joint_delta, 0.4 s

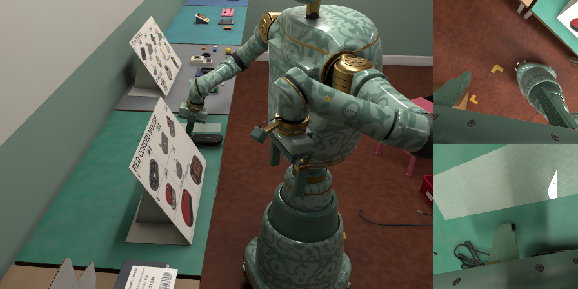R joints 11 51 -31 119 65 -104 6, 377 -322 14, 21 -10 -97, -90 36 -23, 0. L joints 94 90 -68 118 151 -137 82, 339 441 327, 0 0 -100, 0 -100 0, 110. Torso joints 355. Base. Camera 724 1137 903, -26 -81 -53, -95 31 -1

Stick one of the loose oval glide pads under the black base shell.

R490505495511519492510500 L500500500501501499501500 B500500500
